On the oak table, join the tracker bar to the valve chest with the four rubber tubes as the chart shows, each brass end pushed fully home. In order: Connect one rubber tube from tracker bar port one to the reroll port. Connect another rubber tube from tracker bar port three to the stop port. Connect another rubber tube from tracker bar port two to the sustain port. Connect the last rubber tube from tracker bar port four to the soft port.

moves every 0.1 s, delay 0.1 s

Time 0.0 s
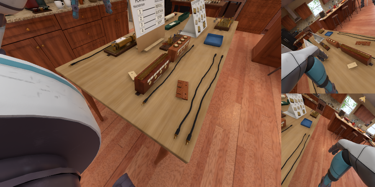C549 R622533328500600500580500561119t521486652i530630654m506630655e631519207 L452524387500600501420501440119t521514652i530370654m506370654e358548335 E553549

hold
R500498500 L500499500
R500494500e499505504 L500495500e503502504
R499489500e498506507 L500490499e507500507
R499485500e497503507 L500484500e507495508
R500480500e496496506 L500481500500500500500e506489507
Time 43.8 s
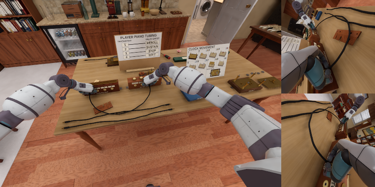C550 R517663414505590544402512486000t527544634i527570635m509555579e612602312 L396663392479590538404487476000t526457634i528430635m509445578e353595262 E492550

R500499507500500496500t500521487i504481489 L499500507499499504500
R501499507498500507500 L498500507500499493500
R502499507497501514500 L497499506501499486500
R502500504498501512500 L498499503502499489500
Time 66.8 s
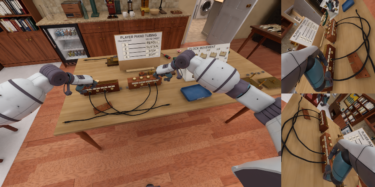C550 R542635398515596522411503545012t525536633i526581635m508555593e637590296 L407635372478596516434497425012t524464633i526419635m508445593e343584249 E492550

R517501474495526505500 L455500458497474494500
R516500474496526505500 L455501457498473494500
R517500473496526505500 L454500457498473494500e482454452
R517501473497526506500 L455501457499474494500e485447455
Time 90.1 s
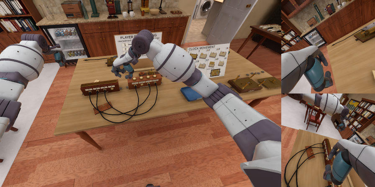C550 R474606373500600501406500535011t524536633i526581635m509554592e594597325 L347621433501600499532499405011t524464633i526419635m509446593e371581297 E492550

R499499499500500500500
hold
hold
R501503500 L500504500
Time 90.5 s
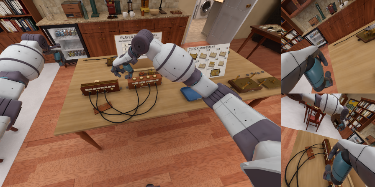C550 R473606372500600500406500535011t524536633i526581635m509554592e594597325 L346621434500600500533500406011t524464633i526419635m509446593e372580297 E492550

R501513500499500500500e499514501 L501515499499500500500e501517501
R500524499498500500500e497530503 L501528498e502536503
R500533499e495541504 L501538498498500500500e502549503
R499528501e496538505 L499531501e502546503
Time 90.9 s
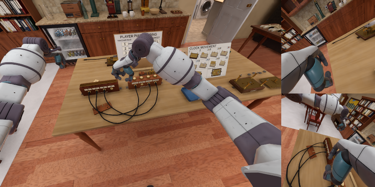C550 R474609368500600498406501535011t524536633i526581635m509554592e594598321 L346625430500600498533498406011t524464633i526419635m509446593e373582294 E492550

R499521501e496532506 L499520502e502538504
R500519499e496530506 L501517500e501535504
R500516499e496528507 L501514500501500500500e501534504
R500515500501500500500e496527507 L500512501e502533504
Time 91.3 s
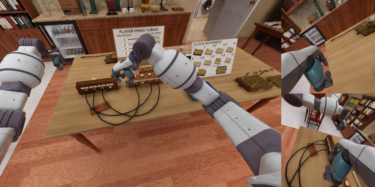C550 R475606361500600499406500535011t524536633i526581635m509554592e593603317 L347622423500600499533499406011t524464633i526419635m509446593e374590289 E492550

R500511502e495524508 L500508502501500500500e502531506
R500503502501500500500e496514507 L499500502e503519506
R499497500 L500495501e503507504
L500495500
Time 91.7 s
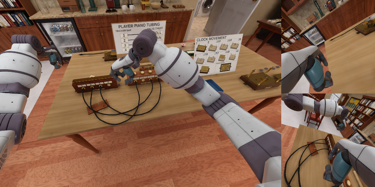C550 R475600358500600500406500535011t524536633i526581635m509554592e593602315 L348616420500600500533500406011t524464633i526419635m509446593e376591286 E492550

hold
hold
hold
R500501501 B505503498
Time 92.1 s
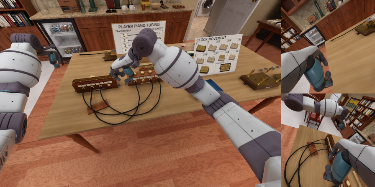C550 R475601358500600500406500535011t524536633i526581635m509554592e592602316 L348615420500600500533500406011t524464633i526419635m509446593e376591287 E492550

B513508496
B524515492
L498505503500500500500 B534521489
B543527486
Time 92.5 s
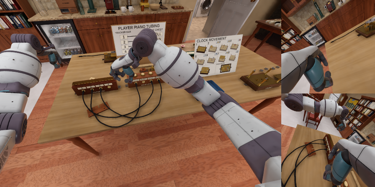C550 R475600359500600501406499535011t524536633i526581635m509554592e592602316 L347614421500600500533500406011t524464633i526419635m509446593e376591287 E492550

L498505503 B550531484
B554534482
B557535481
B558535481
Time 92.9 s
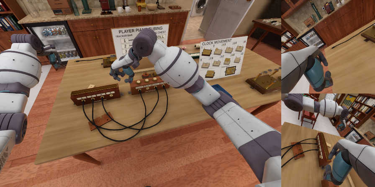C550 R475600359500600500406500535011t524536633i526581635m509554592e594602314 L348615420500600500533500406011t524464633i526419635m509446593e378591284 E492550

B558535482
B555533483
B549530484
B542526486
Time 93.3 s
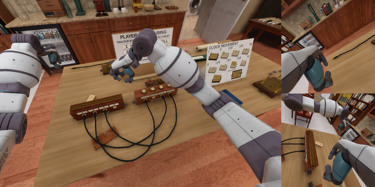C550 R475601358500600500406500535011t524536633i526581635m509554592e593601315 L348616420500600500533500406011t524464633i526419635m509446593e377591287 E492550

B533521489
B524515492
B514509495
hold
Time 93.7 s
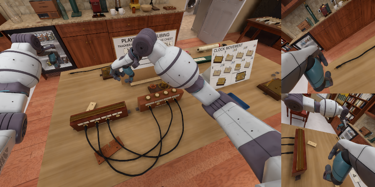C550 R475601358500600500406500535011t524536633i526581635m509554592e593601315 L348616420500600500533500406011t524464633i526419635m509446593e377591286 E492550

hold
hold
hold
hold
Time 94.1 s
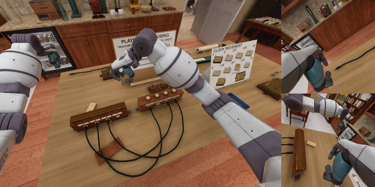C550 R475600359500600500406500535011t524536633i526581635m509554592e592602317 L348615420500600500533500406011t524464633i526419635m509446593e376591288 E492550

hold
hold
hold
hold
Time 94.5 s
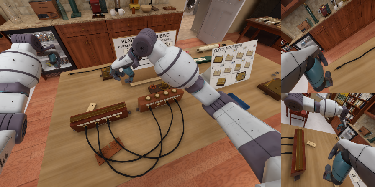C550 R475601358500600500406500535011t524536633i526581635m509554592e592602316 L348616420500600500533500406011t524464633i526419635m509446593e376591287 E492550

hold
L500505503
L501511506
L502522512500500501500
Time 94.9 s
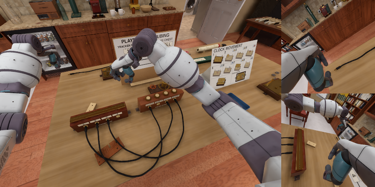C550 R475601359500600500406500535011t524536633i526581635m509554592e592602316 L348618421500600500533500406011t524464633i526419635m509446593e377591288 E492550

L503532518
L504541523499499502500
L505544525
L504542522500500502500
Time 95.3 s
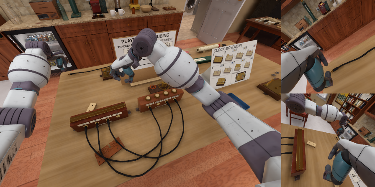C550 R475601358500600500406500535011t524536633i526581635m509554592e592601316 L349632430499600499534499406011t524464633i526419635m509446593e385590296 E492550

L503538516500500502500
L502531510
L501524505
L500516501
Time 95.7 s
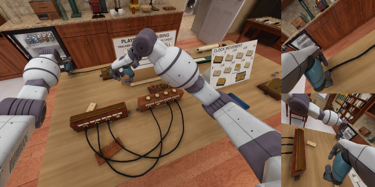C550 R475601358500600500406500535011t524536633i526581635m509554592e592601316 L350645434497600498533499406011t524464633i526419635m509446593e390587301 E492550

L500511500
L500507500
hold
L500503500
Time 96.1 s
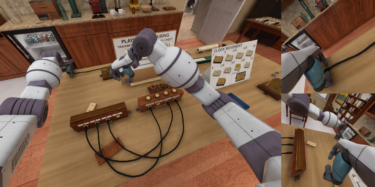C550 R475601359500600500406500535011t524536633i526581635m509554592e592602316 L350648435497600499534500406011t524464633i526419635m509446593e391588302 E492550

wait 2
Lt500497500i500501501
Lt500494500i500504501
L501502500
Li500504501
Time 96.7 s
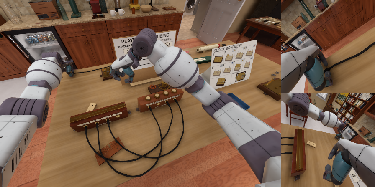C550 R475601359500600500406500535011t524536633i526581635m509554592e592602316 L350648435497600499534500406008t524461633i526421635m509446593e391588302 E492550

Lt500503500i500504501
L500502499i500504501
L500502499i501505500
Li501505500
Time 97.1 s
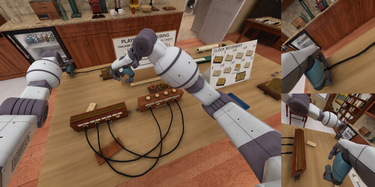C550 R475601359500600500406500535011t524536633i526581635m509554592e592602316 L350648435497600499534500406004t524461633i527426635m509446593e391588302 E492550

Li500505500
L500501500t500498500i499499501
Lt500496499i500500499m500500499
Lt501493498i501503498m500500496
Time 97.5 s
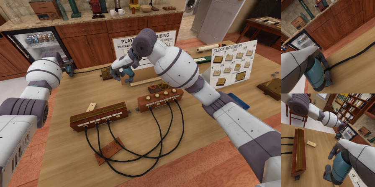C550 R475601359500600500406500535011t524536633i526581635m509554592e592602316 L350648435497600499534500406003t524462633i527431635m509446593e391588301 E492550

Lt501492498i501505498
Lm500500496
Li501505498m500500496
Lm500500496
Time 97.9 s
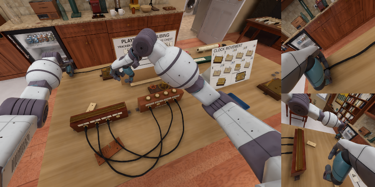C550 R475601359500600500406500535011t524536633i526581635m509554592e592602316 L350649435497600499534500406000t524458633i528431635m509446588e391588301 E492550

Lt501494498i501506498m500500496
Lm500500496
hold
L500502500m500500496
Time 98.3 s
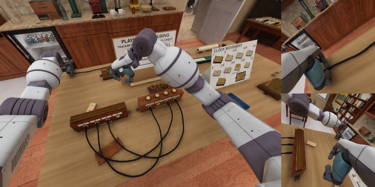C550 R475601359500600500406500535011t524536633i526581635m509554592e592602316 L350648435497600499534500406000t524458633i528432635m509445584e391588302 E492550

L500500500t501491496i501508496m500499497
Lt502485493i502513492m500499499
L500498500t503480490i504518489m500499500
L500494500m500500499
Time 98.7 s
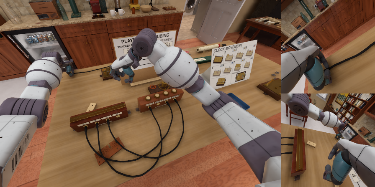C550 R475601358500600500406500535011t524536633i526581635m509554592e592602316 L350648435497600499534500406000t524457633i527432635m509445580e391588301 E492550

L500489499t503481490i504519488
L497485497500499500500i504520487m500500499
L493481493500498500500
L485475484500497499500
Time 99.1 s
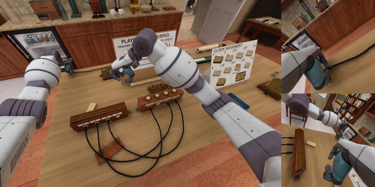C550 R475601358500600500406500535011t524536633i526581635m509554592e592602316 L349644434497600499534500406000t524456633i528432636m509445579e389588299 E492550

L479469475500495499500
L473465468500493499500
L470463464500493499500
L468462463500493498500
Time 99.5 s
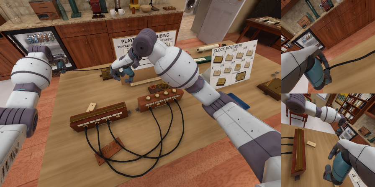C550 R475601358500600500406500535011t524536633i526581635m509554592e592602316 L342633425497600499540500408000t524456633i528432636m509444579e381592292 E492550

L469462463500492498500
L470461463500492499500
L471463462500493499500
L476464460500494498500
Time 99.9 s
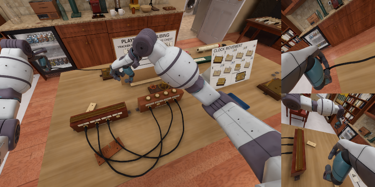C550 R475601358500600500406500535011t524536633i526581635m509554592e592602316 L330617410498600500550501413000t524456633i528432636m509444579e370593280 E492550

L485467458499494498500
L498471453499496499500e478504465
L509475450499497500500e479507460
L515477447
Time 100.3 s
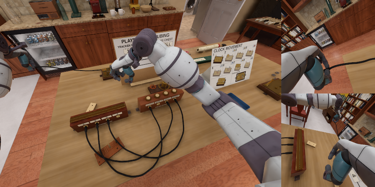C550 R475601358500600500406500535011t524536633i526581635m509554592e592602316 L324602390499600501557501418000t524456633i528432636m509444579e359595263 E492550

L517477446499499499500
L518478446499499498500
L518479446498498498500
L519478446
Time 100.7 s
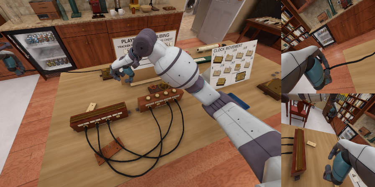C550 R475601359500600500406500535011t524536633i526581635m509554592e592602316 L330594371499600502558502419000t524456633i528432636m509444579e354598250 E492550

L519478446498499499500
L518478446499498499500
L518478446e489496465
L517478446e478476452
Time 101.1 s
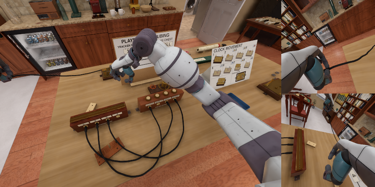C550 R475601359500600500406500535011t524536633i526581635m509554592e592602316 L338585349499600501560502420000t524456633i528432636m509444579e349599235 E492550

L518478446498499499500e475468448
L518476445498498499500e485479459
L519478446498498498500t504481491i504520486e495494470
L517480451e494488467
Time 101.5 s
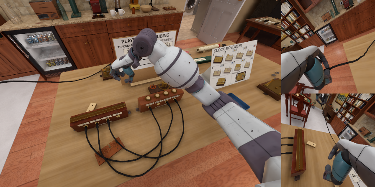C550 R475601359500600500406500535011t524536633i526581635m509554592e592602316 L346575324499600501562502422000t524456633i528432636m509444579e342591213 E492550

L515483458499499499500e490478463
L510487469499499499500e491478471
L506492481e495486484
hold
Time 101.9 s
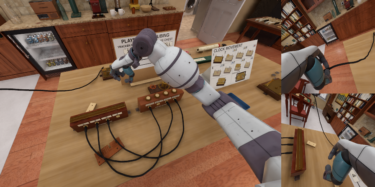C550 R475601358500600500406500535011t524536633i526581635m509554592e592602316 L351569310499600501563502422000t524456633i527432636m509444579e340586202 E492550

hold
hold
hold
hold
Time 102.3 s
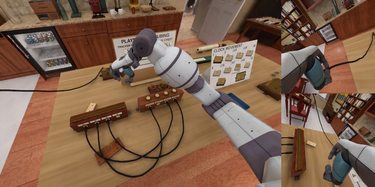C550 R475601358500600500406500535011t524536633i526581635m509554592e592602316 L352569308500600500563500423000t524456633i527432636m509444579e339584201 E492550

hold
L501500499
L501500499
hold
